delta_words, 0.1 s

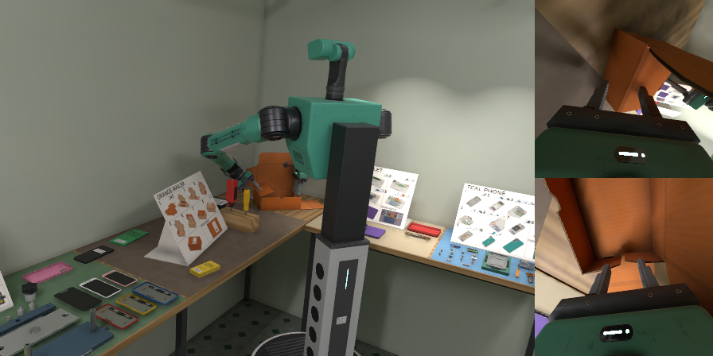R 217 720 2382, -10 99 -2, -28 -1 96, 49. L -13 724 2312, 70 71 6, 66 -68 33, 56. Base. Camera 801, 2 26 96, 100 -7 0

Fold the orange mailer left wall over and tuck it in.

R right 3 down 17 tipright 1 open 3 L right 19 down 1 away 14 tipaway 1 cw 1 tipleft 11 close 6 B500500500
